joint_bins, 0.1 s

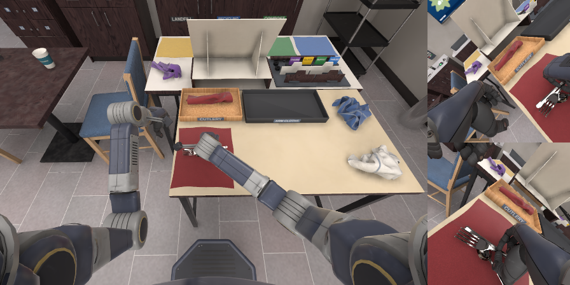R joints -5 29 -47 68 -9 -65 55, 525 35 17, 1 0 -100, 100 1 1, 0, tips 18 37 106, 19 54 108, 7 45 63, -10 43 56, -22 41 51. L joints 6 23 -3 92 10 -79 -14, 553 199 128, 0 -1 -100, -98 20 0, 37, tips 15 -21 125, 21 -73 125, 4 -73 125, -13 -73 122, -27 -76 109. Torso joints 708. Base. Head 0 56. Camera 105 1 707, 56 0 -83, 0 -100 0

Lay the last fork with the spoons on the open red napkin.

128 128 128 128 128 128 128 2 128 126 128 128 130 128 128 128 128 128 128 128 128 128 128 128 128 128 128 128 128 128 99 128 128 128 128 128 128 128 128 128 128 128 128 128 128 128 128 128 128 128 128 128
